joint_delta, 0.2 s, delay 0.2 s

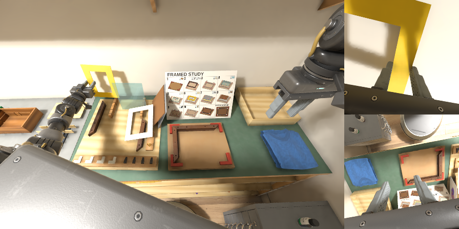R joints 133 24 -114 117 -68 33 157, 450 -170 462, 0 0 -100, -42 91 0, 50. L joints 11 42 11 55 -9 10 33, 605 739 186, 95 30 -12, -30 95 4, 36. Torso joints 834. Base. Head 20 52. Camera 121 26 763, 58 21 -79, 34 -94 0

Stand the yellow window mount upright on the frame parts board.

L504438494536548461478465 B500500500 E500500
